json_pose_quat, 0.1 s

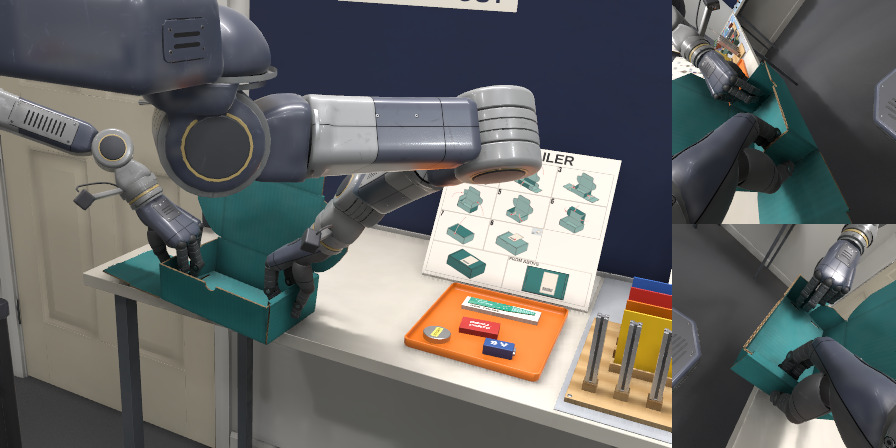R 421 -105 834, 4 1 -100, 2 100 1, 4, tips 17 34 123, 24 53 122, 6 53 121, -10 43 53, -22 42 51. L 406 104 844, 18 0 -98, 4 100 1, 0, tips 15 -43 122, 24 -55 124, 4 -55 124, -10 -42 56, -22 -42 51. Base. Camera -469 -616 1344, 85 41 -33, 45 -89 5
{"right": {"position": [0.421, -0.105, 0.834], "rotation": [0.018, 0.012, 1.000, 0.006], "gripper": 0.004, "thumb": [0.017, 0.034, 0.123], "index": [0.024, 0.053, 0.122], "middle": [0.006, 0.053, 0.121], "ring": [-0.010, 0.043, 0.053], "little": [-0.022, 0.042, 0.051]}, "left": {"position": [0.406, 0.104, 0.844], "rotation": [0.090, 0.018, 0.996, 0.002], "gripper": 0.000, "thumb": [0.015, -0.043, 0.122], "index": [0.024, -0.055, 0.124], "middle": [0.004, -0.055, 0.124], "ring": [-0.010, -0.042, 0.056], "little": [-0.022, -0.042, 0.051]}, "base": [0.000, 0.000, 0.000]}

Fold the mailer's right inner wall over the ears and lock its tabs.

{"right": {"position": [0.419, -0.107, 0.821], "rotation": [0.000, 0.017, 1.000, 0.016], "gripper": 0.000, "thumb": [0.021, 0.073, 0.102], "index": [0.021, 0.041, 0.116], "middle": [0.005, 0.042, 0.115], "ring": [-0.010, 0.043, 0.056]}, "left": {"position": [0.411, 0.105, 0.839], "rotation": [0.090, 0.026, 0.996, 0.002], "thumb": [0.019, -0.065, 0.111], "index": [0.021, -0.044, 0.119], "middle": [0.005, -0.043, 0.118], "little": [-0.021, -0.041, 0.051]}}
